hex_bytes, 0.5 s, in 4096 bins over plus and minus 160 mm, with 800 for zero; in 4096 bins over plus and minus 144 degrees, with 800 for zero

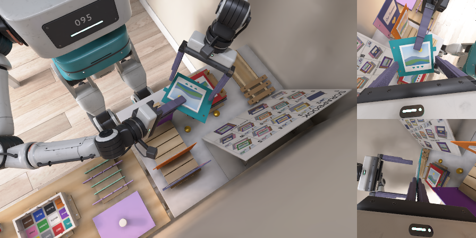R 33 642 283, 70 36 62, -27 93 -24, 5. L 69 626 330, -26 94 -23, -90 -15 41, 128. Base. Camera 859, 4 94 33, 100 -4 0

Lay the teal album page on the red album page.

7FD7F880F800800800FFF818806838802801806000800800800
